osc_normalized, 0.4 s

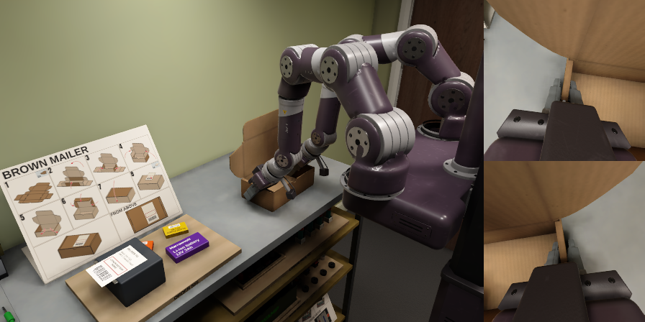R 502 -97 25, 59 -5 -81, 5 -99 10, 17. L 490 127 28, 59 10 -80, 5 -99 -10, 17. Base. Camera -253 846 682, 66 -60 -46, -69 -73 -3

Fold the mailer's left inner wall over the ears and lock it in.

[0.000, 0.000, 0.000, 0.000, 0.000, 0.000, 0.69, -0.003, 0.000, -0.043, -0.003, -0.007, 0.001, 0.68, 0.000, 0.000, 0.000]
